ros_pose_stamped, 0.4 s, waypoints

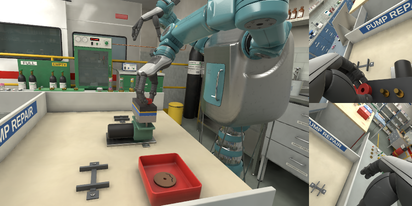R 464 -33 368, 0 0 -100, 100 0 0, 96, tips 15 -12 123, 21 106 124, 4 106 125. L 481 276 159, 0 0 -100, -69 -72 0, 20, tips 15 -28 124, 23 -62 125, 6 -63 125. Base. Camera 535 834 284, -13 -96 -24, -99 12 6
right_pose: {position: {x: 0.4644, y: -0.0331, z: 0.3684}, orientation: {x: -0.707, y: -0.707, z: 0.000, w: 0.001}}
right_gripper: {position: 0.0960}
right_thumb: {thumb_x: 0.0150, thumb_y: -0.0120, thumb_z: 0.1231}
right_index: {index_x: 0.0212, index_y: 0.1056, index_z: 0.1243}
right_middle: {middle_x: 0.0040, middle_y: 0.1063, middle_z: 0.1253}
left_pose: {position: {x: 0.4815, y: 0.2757, z: 0.1586}, orientation: {x: 0.927, y: -0.374, z: -0.001, w: 0.001}}
left_gripper: {position: 0.0196}
left_thumb: {thumb_x: 0.0146, thumb_y: -0.0281, thumb_z: 0.1241}
left_index: {index_x: 0.0233, index_y: -0.0619, index_z: 0.1247}
left_middle: {middle_x: 0.0058, middle_y: -0.0635, middle_z: 0.1251}
base: {forward: 0.0000, left: 0.0000, turn_left: 0.000}

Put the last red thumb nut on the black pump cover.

right_pose: {position: {x: 0.4643, y: -0.0328, z: 0.3686}, orientation: {x: -0.707, y: -0.707, z: 0.000, w: 0.000}}
left_pose: {position: {x: 0.4805, y: 0.2747, z: 0.1573}, orientation: {x: 0.723, y: -0.691, z: -0.002, w: 0.000}}
left_gripper: {position: 0.0043}
left_thumb: {thumb_x: 0.0138, thumb_y: -0.0401, thumb_z: 0.1211}
left_index: {index_x: 0.0226, index_y: -0.0575, index_z: 0.1234}
left_middle: {middle_x: 0.0058, middle_y: -0.0576, middle_z: 0.1231}
base: {forward: 0.0002, left: 0.0000, turn_left: 0.000}
